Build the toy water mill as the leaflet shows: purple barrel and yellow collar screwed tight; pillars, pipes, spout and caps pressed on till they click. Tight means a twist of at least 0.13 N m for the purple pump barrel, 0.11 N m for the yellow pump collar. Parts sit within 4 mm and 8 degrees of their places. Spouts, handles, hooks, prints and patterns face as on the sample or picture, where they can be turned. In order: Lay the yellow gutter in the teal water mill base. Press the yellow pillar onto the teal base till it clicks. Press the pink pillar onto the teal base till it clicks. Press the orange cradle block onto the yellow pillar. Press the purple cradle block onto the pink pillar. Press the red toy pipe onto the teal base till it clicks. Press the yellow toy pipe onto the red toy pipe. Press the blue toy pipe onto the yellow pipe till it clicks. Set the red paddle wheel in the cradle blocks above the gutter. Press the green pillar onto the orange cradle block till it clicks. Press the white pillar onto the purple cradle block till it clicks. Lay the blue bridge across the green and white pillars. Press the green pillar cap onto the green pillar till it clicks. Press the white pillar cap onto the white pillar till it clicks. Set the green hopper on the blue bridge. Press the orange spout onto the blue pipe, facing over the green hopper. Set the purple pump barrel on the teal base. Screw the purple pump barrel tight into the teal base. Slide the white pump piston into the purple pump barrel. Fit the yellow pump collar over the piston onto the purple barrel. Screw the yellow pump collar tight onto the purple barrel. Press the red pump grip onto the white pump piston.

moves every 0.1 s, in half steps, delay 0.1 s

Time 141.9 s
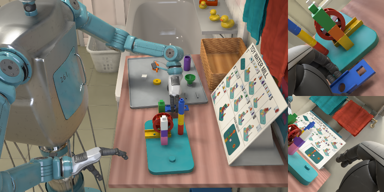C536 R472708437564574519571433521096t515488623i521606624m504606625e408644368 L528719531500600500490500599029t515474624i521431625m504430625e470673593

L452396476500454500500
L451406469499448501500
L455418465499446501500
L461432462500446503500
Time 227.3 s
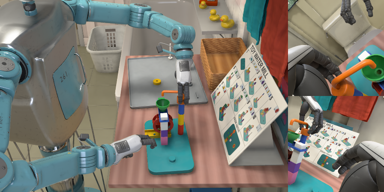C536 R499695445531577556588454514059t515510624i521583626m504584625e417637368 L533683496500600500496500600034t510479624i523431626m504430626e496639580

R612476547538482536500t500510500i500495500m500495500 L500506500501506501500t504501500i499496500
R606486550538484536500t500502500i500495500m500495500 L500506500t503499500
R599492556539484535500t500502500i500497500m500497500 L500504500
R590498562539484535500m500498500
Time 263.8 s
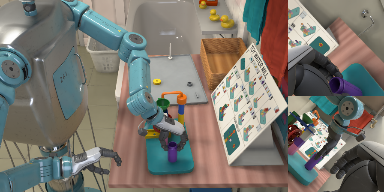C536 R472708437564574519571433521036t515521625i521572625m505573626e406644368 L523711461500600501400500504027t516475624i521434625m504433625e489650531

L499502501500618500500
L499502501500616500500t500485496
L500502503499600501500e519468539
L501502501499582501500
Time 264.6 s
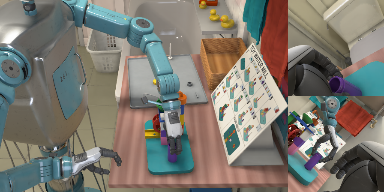C536 R472708437564574519571433521036t515521625i521572625m505573626e406644368 L523711461500600500489500599026t517475624i521434626m504433625e497645549

L501502501500560500500
L501500501499534501500
hold
Lt498485497i500510497
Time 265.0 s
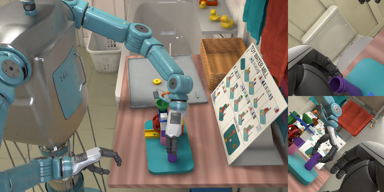C536 R472708437564574519571433521036t515521625i521572625m505573626e406644368 L523711461499600500516501599026t517475624i521433626m504433625e495647545

hold
Lt498488497i500509497
L501500499t500495498i499503499m500502499
L501498499501498499500t501500500i499499500m500499500
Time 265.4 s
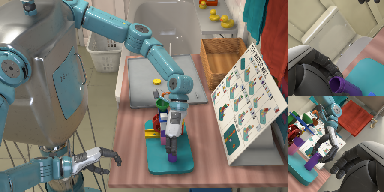C536 R472708437564574519571433521036t515521625i521572625m505573626e406644368 L523711461500600500516500599027t516475624i522434625m504433625e495647544

Lt501501500i499498500
L500498500500496500500t500501500i500498500m500498500
L500498500499494501500t500502500i500498500m500498500
L500498500500490500500t500504500i500495500m500495500
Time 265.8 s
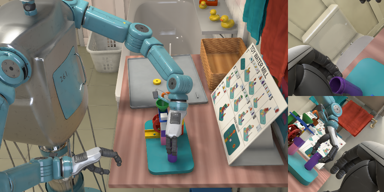C536 R472708437564574519571433521036t515521625i521572625m505573626e406644368 L523711461500600500513500599032t517478624i521431625m504431625e495647545

L501500499501470499500t499505500i500495500m500495500
L501502499500446500500t499503500m500496500
L497502500499432501500t499500500e507494532
L497500500499428501500t499499500e496522525
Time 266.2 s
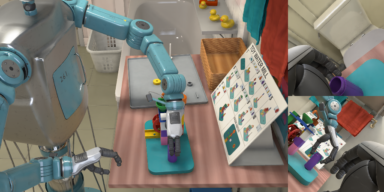C536 R472708437564574519571433521036t515521625i521572625m505573626e406644368 L523711461500600501487499599040t516481624i521426625m504426625e496645549

L499500499500424500500e484546512
L503500497500416500500
L503498497500406500500
L503498497501400499500
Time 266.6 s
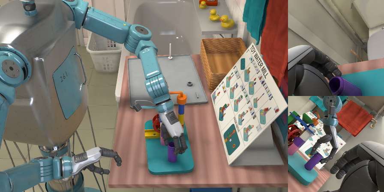C536 R472708437564574519571433521036t515521625i521572625m505573626e406644368 L523711461499600500435499576040t515480624i521426625m504426625e494652551

L504500499500398497500
L503502500501396499500e473512422
L501502501501396499500e474494411
L501500499501398499500e470480401
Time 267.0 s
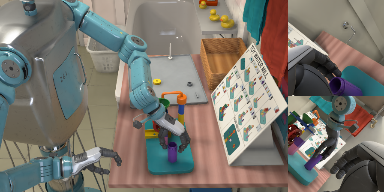C536 R472708437564574519571433521036t515521625i521572625m505573626e406644368 L523711461499600500401499512040t515480624i521426625m504426625e489657539

L501500499501398499500e461474393
L500500500503416500500e461468409
L499498501503454500500
L500498503
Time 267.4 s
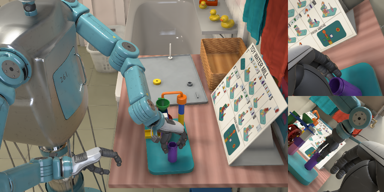C536 R472708437564574519571433521036t515521625i521572625m505573626e406644368 L524711461500600500413500451040t515480624i521426625m504426625e482652519

L500500503500500500500
hold
hold
Lt500498500i500502500m500502500
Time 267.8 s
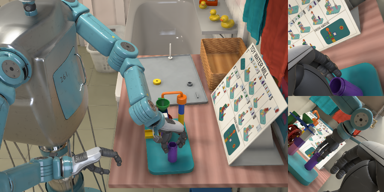C536 R472708437564574519571433521036t515521625i521572625m505573626e406644368 L524711461500600500414500449040t515480624i521426625m504426625e481651517

L500500500500502500500t500495500i500505500m500505500
Lm500505500
L500500500500504500500t500496500i500505500m500505500
L500502500500516500500t500501500i500505500m500505500
L501504501500532500500i500505500m500505500
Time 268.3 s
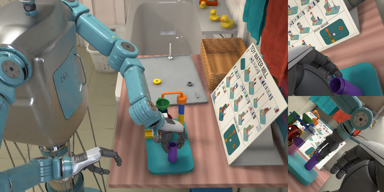C536 R472708437564574519571433521036t515521625i521572625m505573626e406644368 L524711461500600500413500451030t515477624i521431626m504431625e482652519

L500504500500566500500t500497499i500502499m500500499
L499504499499598501500t500489498i499504499m500500499e550498595
L497502500499614501500t501483497i499507498m500502499
L499500501500616500500t501483496i499508498m500504499
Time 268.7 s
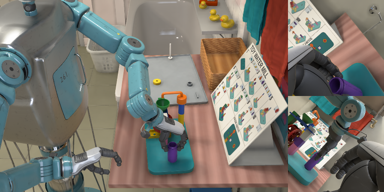C536 R472708437564574519571433521036t515521625i521572625m505573626e406644368 L523712461500600500400500504028t516476624i521433625m504433625e491652537

L499502501500618500500i500509497m500505498e532474584
L500502503500614503500t500485496i500510497m500506498
L501500501500600503500
L501500501499584501500
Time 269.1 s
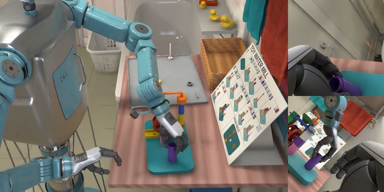C536 R472708437564574519571433521036t515521625i521572625m505573626e406644368 L523712461500600501429499570026t516474624i521433625m504433625e496647549

L501500501499574501500e510476502
L503500500499570501500
L503500500500568500500
L503500500500566500500
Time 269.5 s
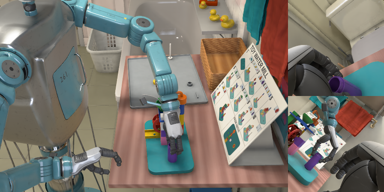C536 R472708437564574519571433521036t515521625i521572625m505573626e406644368 L523712461500600501484499599026t517474624i521433625m504433625e497644549

L503500500500556500500
L500500500499534501500t498485497m501505499
hold
hold
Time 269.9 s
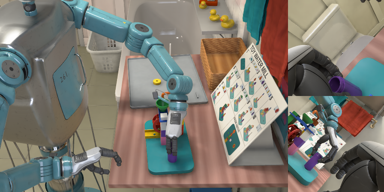C536 R472708437564574519571433521036t515521625i521572625m505573626e406644368 L523712461500600500515500599026t517474624i521433625m504433625e495647545

L501500499
hold
Lt499487496i499508498
Lt499495499i500503500m500502500
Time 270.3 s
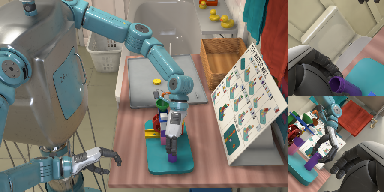C536 R472708437564574519571433521036t515521625i521572625m505573626e406644368 L523712462499600500516500599026t516474625i522433625m504433625e495647544

L501498499499498499500t500501500i500499500m500499500
Lt500501500i500499500m500499500
L500498500500496500500t500501500i500498500m500498500
L500498500500494500500t500501500i500498500m500497500
L500500500500490500500t500504500i500496500m500495500
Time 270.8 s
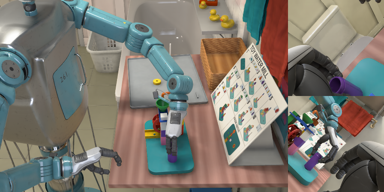C536 R472708437564574519571433521036t515521625i521572625m505573626e406644368 L523711461500600500514500599031t516477625i522431625m504431626e495647545

L500500500503472500500t499505500i500495500m500495500e508482515
L500502500503448500500t499503500
L499500499500434500500e508484530
L497502500499430501500e499518525
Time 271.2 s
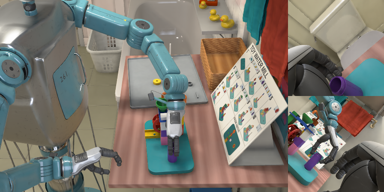C536 R472708437564574519571433521036t515521625i521572625m505573626e406644368 L523711461500600501494499600040t515481625i522427625m504426626e497644548

L499500499499426501500i499500500e491534514
L503500497500420500500
L504498496499410499500
L503498497500402497500t500499500
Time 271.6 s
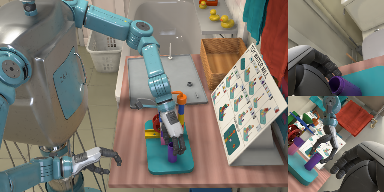C536 R472708437564574519571433521036t515521625i521572625m505573626e406644368 L523712461499600501444499583041t515481625i521426625m504426626e496648551

L504498499500398497500
L503500500500396500500
L503502500500396500500e465512413
L503500500501398499500
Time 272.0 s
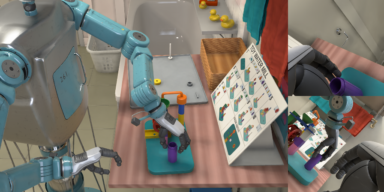C536 R472708437564574519571433521036t515521625i521572625m505573626e406644368 L523711461499600499401499516040t515481625i521426625m504426626e489655536

L500500500503398500500e455488396
L499502501503410500500e457476401
L499500501501446499500
hold
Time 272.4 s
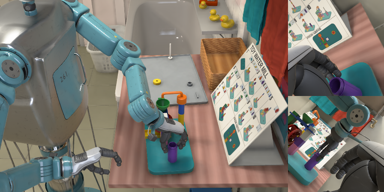C536 R472708437564574519571433521036t515521625i521572625m505573626e406644368 L524711461499600500410499456040t515481625i521426625m504426626e482653520

hold
hold
Lt500498500i500501500m500502500
Lt500494500i500505500m500506500
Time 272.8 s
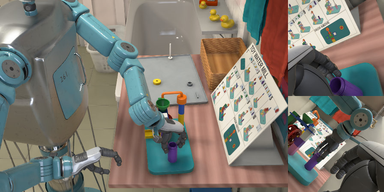C536 R472708437564574519571433521036t515521625i521572625m505573626e406644368 L524711461500600500414500449040t515481625i521426625m504426626e481652518

L500500500500502500500
L500500500500506500500t500494500i500505500m500506500
L501502501500516500500t500500499i500505500m500506500
L501504501501532501500i500505500m500501500
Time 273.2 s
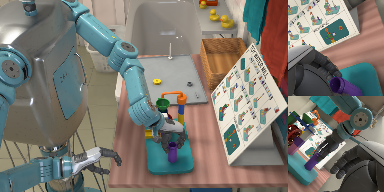C536 R472708437564574519571433521036t515521625i521572625m505573626e406644368 L524711461500600500413500450030t515476625i521431625m504431626e481652518

L500504500501566501500t500493498i500502499m500501499
L499504499500598500500t500486497i500504498m500502498e550498598
L499502501499614501500t501481496i500508498m500505498
L499502501499618501500t501482496i500509498
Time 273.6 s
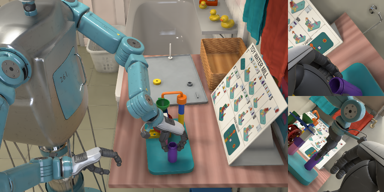C536 R472708437564574519571433521036t515521625i521572625m505573626e406644368 L524712461500600501400500493028t516476624i521433625m504433625e488653531

L500502503499618501500t500483496e534474585
L500502503500614500500
L501502501500600500500
L501502501499586501500m501506498
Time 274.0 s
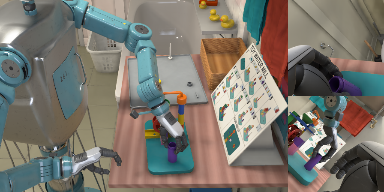C536 R472708437564574519571433521036t515521625i521572625m505573626e406644368 L523712461500600501429499570026t516474624i521433625m504433625e495648549

L503502503500576503500
L504502502500572500500e503488489
L504502502500568500500
L504502502500566500500
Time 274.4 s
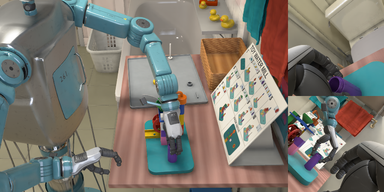C536 R472708437564574519571433521036t515521625i521572625m505573626e406644368 L523712461500600501485499599027t516474624i522433625m504433625e497644549

L503502500499554501500
L501500499499530501500
hold
hold
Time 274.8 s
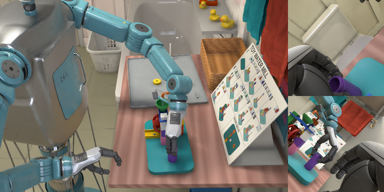C536 R472708437564574519571433521036t515521625i521572625m505573626e406644368 L523712462500600500515500599027t516474624i522433625m504433625e495647545

hold
Lt499491498i499505499m500503499
L501498499500498500500t500499500i500501500m500501500
L501498499500496500500t500501500i500499500m500499500
L501498499t500501500i500498500m500498500
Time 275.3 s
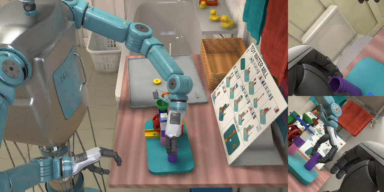C536 R472708437564574519571433521036t515521625i521572625m505573626e406644368 L523712461500600500515500599029t517476625i522432626m504432626e495647545

L501498499500494500500t500501500i500498500m500497500
L501498499500488500500t500502500i500497500m500497500
L501500499501466501500t499504500i500495500m500495500
L500502500501444501500t499505500
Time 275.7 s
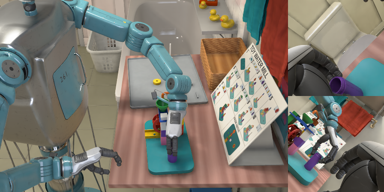C536 R472708437564574519571433521036t515521625i521572625m505573626e406644368 L523711461500600500508500600034t517478625i522429626m504429625e496647546

L497502500500432500500t499502500e508488527
L497500500500428500500e496518522
L500498497500426500500e485542511
L503500497500418500500
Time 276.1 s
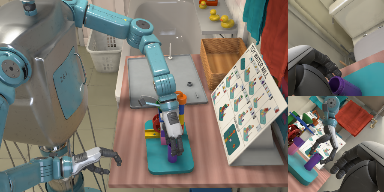C536 R472708437564574519571433521036t515521625i521572625m505573626e406644368 L523712461499600501460499592040t516481625i522426626m504426625e497646551

L503500497499408499500
L503498497499400499500
L503498497500398497500
L504500499501398499500e475510421
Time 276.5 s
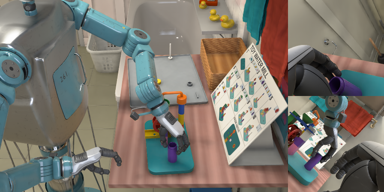C536 R472708437564574519571433521036t515521625i521572625m505573626e406644368 L523711461499600500412499547040t516481625i522426626m504426625e493654547

L503502500501398499500
L503500500501398499500e461494403
L499502501503396500500e455478393
L499500501503416500500
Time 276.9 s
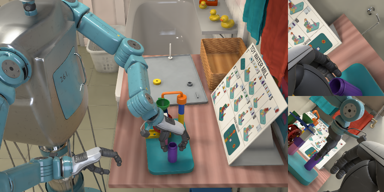C536 R472708437564574519571433521036t515521625i521572625m505573626e406644368 L524712461500600499403499476040t516481625i522426626m504426625e486656529

L499498501501456499500
L501498501500486500500
L501500501500498500500
hold
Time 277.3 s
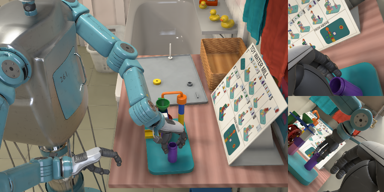C536 R472708437564574519571433521036t515521625i521572625m505573626e406644368 L524711461500600500414500448040t516481625i522426626m504426625e480652517

Lt499497500i500503500m500503500
Lt499494500i500506500m500505500
L500502500500502500500m500505500
Lt500495500i500506500m500505500
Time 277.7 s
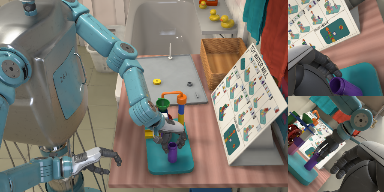C536 R472708437564574519571433521036t515521625i521572625m505573626e406644368 L524711461500600500414500449033t515477625i522430626m504429625e480652517

L500500500500504500500t501500500i500506500m500505500
L501502501500514500500t500501500i500503500m500506500
L501504501500530500500t500494499i499504499m500502499
L500504500500564500500t501486497i499506498m500501499e539504567
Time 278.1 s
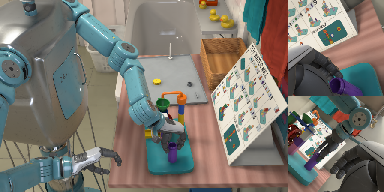C536 R472708437564574519571433521036t515521625i521572625m505573626e406644368 L524712461500600500410500455029t515478625i522434626m504434626e481653519

L499504499500596500500t501480495i499509497m500502498
L499502501500614500500t501482495m500504498
L499502501500618503500i500509497m500505498e544484603
L500502503500618503500t501483496i500510497
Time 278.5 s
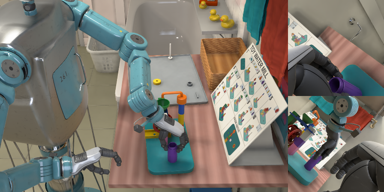C536 R472708437564574519571433521036t515521625i521572625m505573626e406644368 L523712461500600500403500522026t515475624i521434625m504433625e490653536

L500502503500616500500e527466569
L500502503500602500500
L501502504499588501500
L501502504499578501500
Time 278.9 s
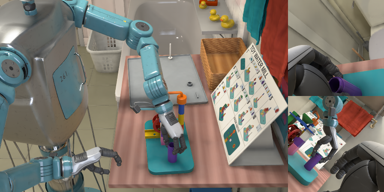C536 R472708437564574519571433521036t515521625i521572625m505573626e406644368 L523712461500600501446499584026t515475624i521434625m504433625e496647550

L503502503499572501500e503486492
L504502502500570500500
L504502502500568500500
L503502500499558501500
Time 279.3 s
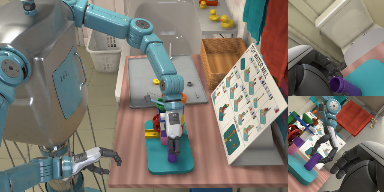C536 R472708437564574519571433521036t515521625i521572625m505573626e406644368 L523712461500600501495499600026t516474624i522434625m504433625e497644549

L503502500499532501500
Lt499484496
hold
hold
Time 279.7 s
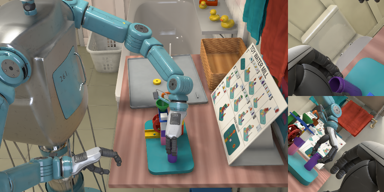C536 R472708437564574519571433521036t515521625i521572625m505573626e406644369 L523712461500600500516500599026t516474624i522434625m504433625e495647544

L501500499t499490498i499506499m500503500
L501498499t500498500i500501500m500501500
L501498499500498500500t500501500i500499500m500499500
L501498499500496500500t500501500i500499500m500498500
